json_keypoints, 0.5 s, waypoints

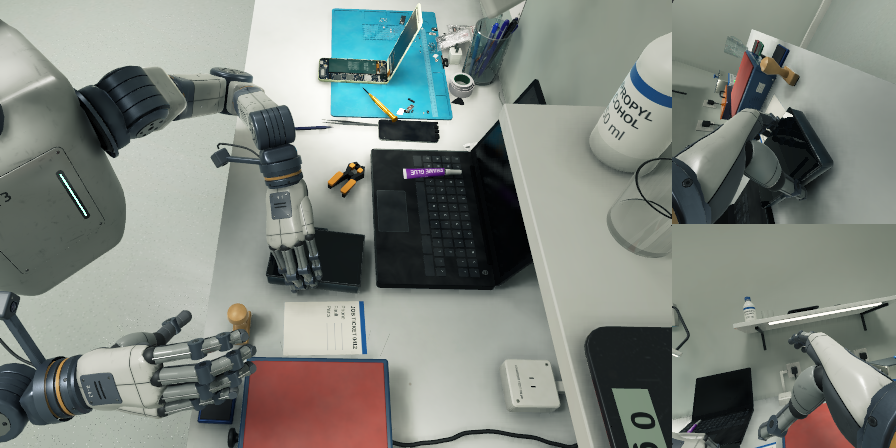R 415 60 243, 13 95 -28, 74 9 66, 96, tips 15 -25 116, 21 118 116, 4 119 118, -13 119 114, -28 116 93. L 317 277 24, 30 24 -92, -62 79 0, 96, tips 15 10 123, 21 -107 124, 4 -102 126, -13 -101 122, -27 -96 106. Camera 651 -15 775, -37 42 -83, 70 71 4
{"right": {"points": [399.9, -54.1, 276.6, 372.1, 54.8, 205.0, 458.4, 65.6, 281.8], "thumb": [15.2, -24.8, 115.5], "index": [21.0, 118.3, 116.2], "middle": [3.9, 119.2, 118.1], "ring": [-12.6, 119.2, 113.9], "little": [-27.9, 116.1, 93.2]}, "left": {"points": [281.8, 248.7, 135.0, 281.6, 322.8, 24.2, 353.3, 231.5, 23.8], "thumb": [14.6, 10.1, 123.4], "index": [20.9, -107.0, 123.6], "middle": [3.7, -101.8, 125.7], "ring": [-12.9, -101.4, 121.7], "little": [-27.3, -96.4, 106.3]}}

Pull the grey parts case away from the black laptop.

{"right": {"points": [399.3, -54.4, 276.0, 371.6, 54.6, 204.4, 457.8, 65.3, 281.3], "thumb": [15.1, -25.3, 115.9], "index": [20.9, 118.3, 115.6], "middle": [3.9, 119.2, 118.3], "ring": [-12.6, 119.1, 113.9]}, "left": {"points": [280.8, 247.6, 129.9, 284.2, 317.2, 19.2, 348.7, 235.1, 18.8], "thumb": [14.8, -26.6, 126.2], "index": [21.2, -90.6, 128.0], "middle": [3.4, -90.4, 126.4], "ring": [-12.6, -93.2, 122.8], "little": [-27.7, -98.4, 104.9]}}
